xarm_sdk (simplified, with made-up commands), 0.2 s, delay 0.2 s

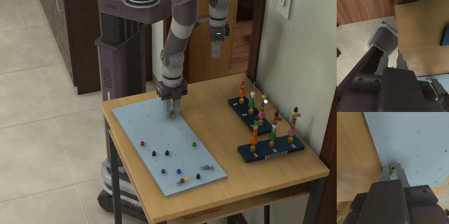R 235 -303 833, 0 0 -100, -63 -78 0, 23. L 256 23 907, -1 1 -100, 48 -88 -1, 26. Camera 889 -1619 1937, -36 71 -60, 89 46 1
right.set_servo_cartesian([235.3, -303.3, 833.1, 179.9, -0.1, -38.7])
right.set_gripper_position(212)
left.set_servo_cartesian([256.4, 23.1, 907.4, -179.5, 0.3, 28.5])
left.set_gripper_position(239)

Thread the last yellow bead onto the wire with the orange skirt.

right.set_servo_cartesian([235.1, -303.3, 823.0, 179.9, -0.2, -38.7])
left.set_servo_cartesian([256.2, 23.1, 907.5, -179.5, 0.3, 28.6])
